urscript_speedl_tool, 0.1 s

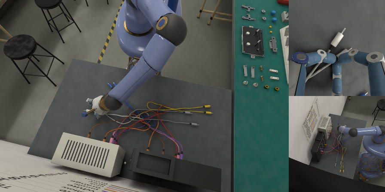R -233 803 278, -50 84 19, -2 -23 97, 6, tips 0 -11 133, 11 6 132, -8 5 133. Base. Camera 809, 2 92 39, 100 -2 0

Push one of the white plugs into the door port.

speedl(in_tool([0.019, 0.010, -0.037, -0.06, -0.07, -0.10]), a=5)
rq_move(255)
set_thumb([0.000, 0.011, -0.008])
set_index([-0.015, -0.005, -0.010])
set_middle([0.000, 0.000, 0.000])
set_base([0.000, 0.000, 0.00])
